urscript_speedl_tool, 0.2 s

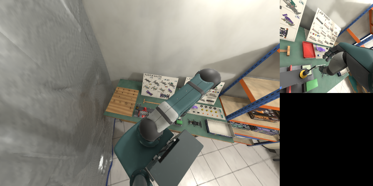R 419 850 398, 11 99 8, 82 -14 56, 28, tips 15 25 124, 24 68 125, 7 68 125. Base. Camera 1053, 0 81 59, 100 0 0

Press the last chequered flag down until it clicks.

speedl(in_tool([0.001, 0.007, -0.009, 0.00, 0.00, 0.00]), a=5)
rq_move(179)
set_thumb([0.000, 0.000, 0.000])
set_index([0.000, 0.000, 0.000])
set_middle([0.000, 0.000, 0.000])
set_base([0.000, 0.000, 0.00])
